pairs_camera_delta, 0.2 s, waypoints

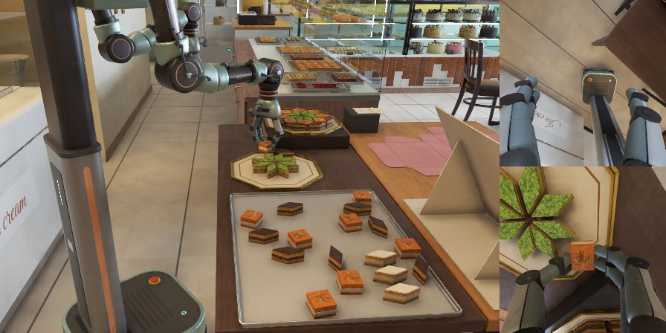R 56 -81 1377, -1 91 41, -75 -28 60, 30, tips 0 -24 146, 12 23 146, -12 23 146. L -227 -361 1651, -1 91 41, 63 32 -71, 126, tips 0 75 145, 12 -74 147, -12 -74 147. Base. Camera 546, 1 -91 -41

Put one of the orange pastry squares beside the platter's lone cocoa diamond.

R: position x=+1 y=+19 z=+7 rotation rx=+0.0 ry=-0.2 rz=-0.1 grip=-15 thumb thumb_x=+0 thumb_y=+6 thumb_z=-1 index index_x=+0 index_y=-4 index_z=-1 middle middle_x=+0 middle_y=-3 middle_z=-1 | L: position x=+0 y=+0 z=+0
